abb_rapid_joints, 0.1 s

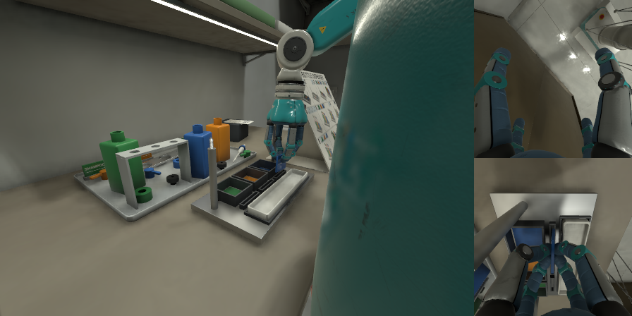R joints 47 122 -74 130 -76 54 67, 245 -493 66, 0 8 -100, -64 77 6, 3, tips 0 -9 123, 8 0 123, 0 8 123, -9 0 122. L joints 85 96 -58 114 -66 103 -48, 358 398 277, 0 0 -100, 0 -100 0, 126, tips 0 73 123, 73 0 123, 0 -73 123, -73 0 123. Torso joints 474. Base. Head -60 20. Camera 123 -80 218, 47 -81 -35, -86 -51 0
T_ROB_R: MoveAbsJ [46.9,121.8,-74.2,129.6,-76.2,53.9,67.0], vmax, fine, tool0;
T_ROB_R: g_MoveTo 3.3;
T_ROB_R: Set_thumb [0.0,-8.6,122.9];
T_ROB_R: Set_index [8.4,0.0,123.2];
T_ROB_R: Set_middle [0.0,8.2,123.2];
T_ROB_R: Set_ring [-9.3,0.0,121.8];
T_ROB_L: MoveAbsJ [84.8,95.8,-58.1,113.7,-66.1,103.2,-48.3], vmax, fine, tool0;
T_ROB_L: g_MoveTo 126.1;
T_ROB_L: Set_thumb [0.0,72.7,123.1];
T_ROB_L: Set_index [72.8,0.0,123.1];
T_ROB_L: Set_middle [0.0,-72.8,123.1];
T_ROB_L: Set_ring [-72.8,0.0,123.1];
Set_torso [474.3];
Set_base [0.0,0.0,0.0];
Set_head [-59.5,20.5];

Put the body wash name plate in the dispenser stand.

T_ROB_R: MoveAbsJ [46.7,121.1,-74.3,129.2,-76.7,53.7,67.4], vmax, fine, tool0;
T_ROB_R: g_MoveTo 0.0;
T_ROB_R: Set_thumb [1.0,2.4,116.9];
T_ROB_R: Set_index [-9.1,0.0,112.6];
T_ROB_R: Set_middle [3.0,-8.9,113.1];
T_ROB_R: Set_ring [3.1,0.0,114.3];
Set_base [-0.1,0.0,0.0];
